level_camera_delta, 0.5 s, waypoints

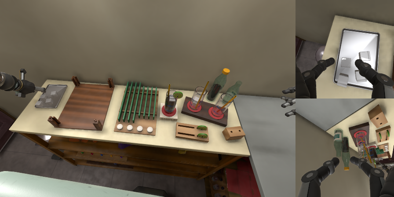R 607 479 393, -55 72 43, -62 1 -79, 23, tips 0 -21 145, 23 102 129, 0 20 147, -23 101 130. L -655 640 552, -11 86 50, 99 8 7, 44, tips 0 32 145, 23 -102 129, 0 -30 146, -23 -102 129. Base. Head 8 52. Camera 721, 0 79 61, 100 0 0

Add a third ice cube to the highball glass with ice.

R501500500500500500501t500499500i500500500m500501500r500502499 L502553497500496500501t500500500i500501501m500500500r500500500 B500500500 E501500
